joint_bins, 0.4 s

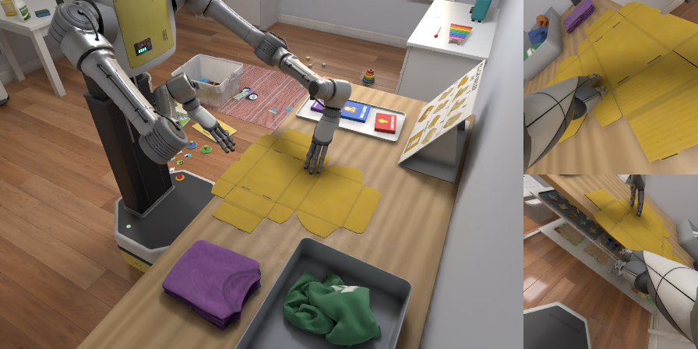R joints 54 18 -113 132 16 -105 130, 289 24 773, -17 -1 -99, 98 5 -17, 40, tips 30 104 101, 29 155 105, 5 166 110, -19 156 105. L joints 47 26 -40 69 68 -78 -54, 694 168 775, 0 22 -98, -5 97 22, 39, tips 30 -104 101, 29 -155 105, 5 -165 110, -19 -156 105. Torso joints 749. Base. Camera 1021 -849 1633, -36 64 -68, 87 49 0

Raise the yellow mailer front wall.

149 125 112 114 137 154 148 98 128 128 128 128 128 128 128 128 128 128 128 128 128 128 128 129 128 128 128 61 128 128 128 128 128 128 128 128 128 128 128 128 127 128 128 128
